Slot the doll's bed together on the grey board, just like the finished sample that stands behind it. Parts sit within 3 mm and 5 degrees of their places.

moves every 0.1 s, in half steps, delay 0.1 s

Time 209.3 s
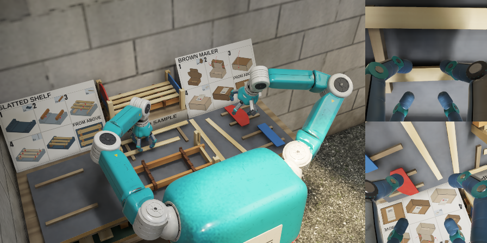C541 R552759574478590538427460555075t500456623i544500623m500544623r456500623e635723552 L447806567500600501529499596050t500532623i531500623m500468623r468500623e427743498

L500516500
L500506500
hold
hold
hold
L504498498t500497500i497500500m500504500r503500500
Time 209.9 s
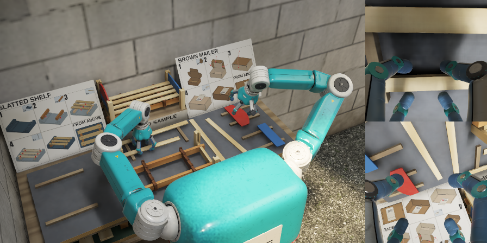C541 R552759574478590538427460555075t500456623i544500623m500544623r456500623e635723552 L447809567500600501529499596050t500532623i531500623m500468623r468500623e427746498

L504498496t500496500i496500500r504500500
Lm500504500
L500498498t500496500i496500500m500504500r504500500
Lt500496500i496500500m500504500r504500500
Lt500496500i496500500m500504500r504500500
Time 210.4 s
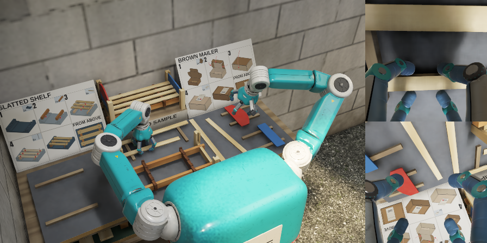C541 R552759574478590538427460555075t500456623i544500623m500544623r456500623e635723552 L447810567500600501529499596040t500527623i527500623m500473623r473500623e427746498

Lt500496500i496500500m500504500r504500500
Lt500496500i496500500m500504500r504500500
Lt500496500i496500500m500504500r504500500
Lt500501500i499500500m500501500r500500501
Lt500496498i492500497m500508497r507500497
Lt500490495i485500493m500516493r515500493
Lt500486494i481500490m500520490r520500490
Lt500489495i481500491r516500492
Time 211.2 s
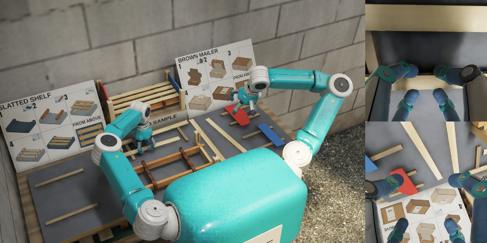C541 R552759574478590538427460555075t500456623i544500623m500544623r456500623e635723552 L447810567500600501529499596029t500520622i522500623m500478623r479500622e427746498

Li483500492m500516492r516500492
hold
hold
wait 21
R492498490500494496500 L502490498
R481498479502486492500 L502478498
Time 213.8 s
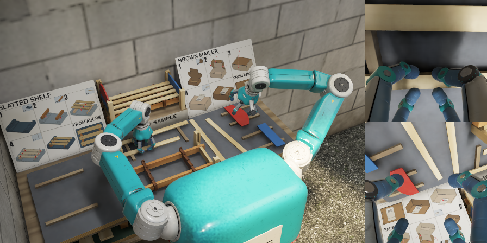C541 R552759574478590538427460555075t500456623i544500623m500544623r456500623e635723552 L447809567500600501529499596026t500519621i521500622m500480622r480500622e427746498

R465496463504474488500 L508458500
R454496450505462484500 L518444497
R444496440505454480500 L536432491
R438496434505450478500 L553426486498500500500
R434496430505448478500e409472521 L567426474
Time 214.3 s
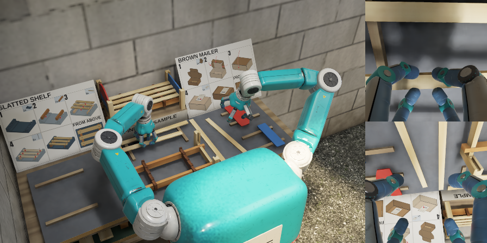C541 R542759563480592535410469531075t500456623i544500623m500544623r456500623e623720558 L451799566500600501529499596026t500519621i521500622m500480622r480500622e429740498

R434496432507450478500e406470513 L575432463500502502500
R434496432507450478500 L578438451500502500500
R434496430505448476500 L576446441
R434496432505448478500 L560464440500502500500
R434496432507448478500 L544484443e494474486
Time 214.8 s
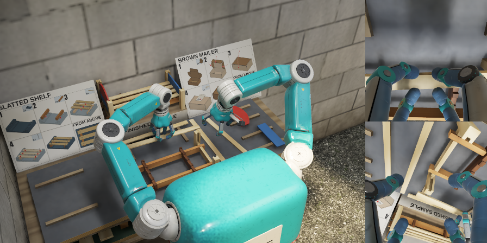C541 R524759544485594532402490483075t500456623i544500623m500544623r456500623e596713561 L471781556500600500530500595026t500519621i521500622m500480622r480500622e432728496

R440496438507454480500 L520514455e484494487
R448498444505458482500 L501538464498500498500e478510491
R461498459502468486500 L491554478
R475496473502480492500 L488550488
L494536492500502500500
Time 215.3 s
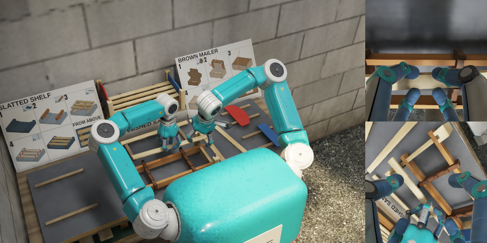C541 R509759529489594531417508446075t500456623i544500623m500544623r456500623e573710557 L476787545501600500531500595026t500519621i521500622m500480622r480500622e428727493

R498498496500498500500 L498520496
L500508500
hold
hold
L502496498
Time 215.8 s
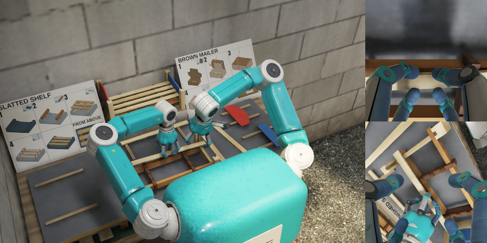C541 R507759528489595531419510442075t500456623i544500623m500544623r456500623e570710556 L475793545500600500532500595026t500519621i521500622m500480622r480500622e426730494

hold
L496498496502500498500
L492498494
L490498492502500496500
L490500492502500496500
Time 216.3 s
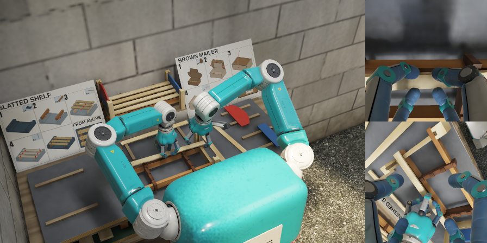C541 R507759528489595531419510442075t500456623i544500623m500544623r456500623e570710556 L474793544501600501531499595026t500519621i521500622m500480622r480500622e425730493

L490500494502500496500
L490498494502500496500
L492498494502500496500
L490500494502500496500
L492500494
